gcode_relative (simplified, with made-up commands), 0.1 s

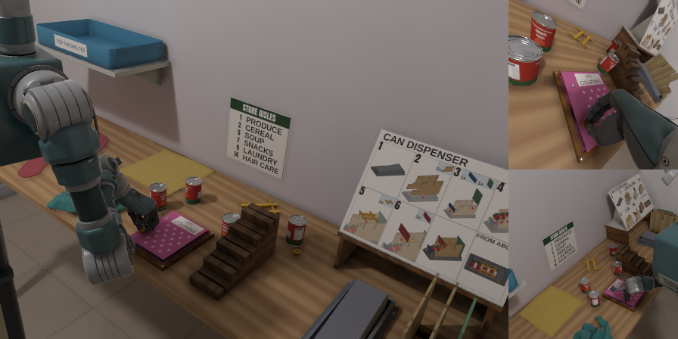R 324 0 52, 0 1 -100, 79 -61 -1, 6, tips 14 38 123, 23 58 124, 6 59 125, -10 42 57, -22 41 51. Base. Camera -226 -974 861, 63 62 -47, 73 -68 10

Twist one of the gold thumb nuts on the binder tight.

G91 G1 X0.3 Y0.3 Z0.1 A-0.1 B0.1 C-0.3 S24.9
M100 (thumb) -0.2 -6.2 0.9
M100 (index) 0.0 3.0 0.4
M100 (middle) 0.1 3.7 0.9
M100 (little) 0.0 -0.6 2.1
